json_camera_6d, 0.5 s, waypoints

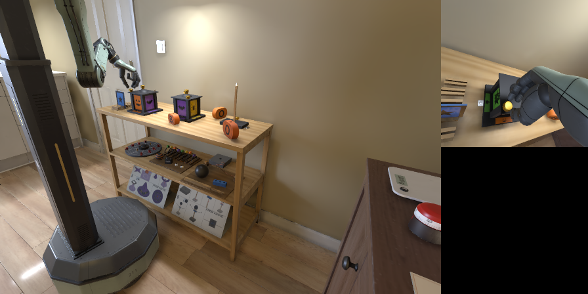R -588 -401 1388, -3 90 43, 89 -18 43, 16, tips 10 38 147, 31 69 148, 8 78 150, -13 52 68. Base. Camera 1185, 3 -91 -42
{"arm": {"position": [-0.588, -0.401, 1.388], "rotation": [-0.463, -0.391, 0.795, 0.886, -0.175, 0.430], "gripper": 0.016, "thumb": [0.010, 0.038, 0.147], "index": [0.031, 0.069, 0.148], "middle": [0.008, 0.078, 0.150], "ring": [-0.013, 0.052, 0.068]}, "base": [0.000, 0.000, 0.000]}

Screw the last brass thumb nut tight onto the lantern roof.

{"arm": {"position": [-0.520, -0.441, 1.374], "rotation": [-0.427, -0.606, 0.671, 0.904, -0.308, 0.297], "gripper": 0.034, "thumb": [0.018, 0.029, 0.148], "index": [0.031, 0.082, 0.150], "middle": [0.008, 0.083, 0.150], "ring": [-0.013, 0.049, 0.079]}, "base": [0.000, 0.000, 0.000]}
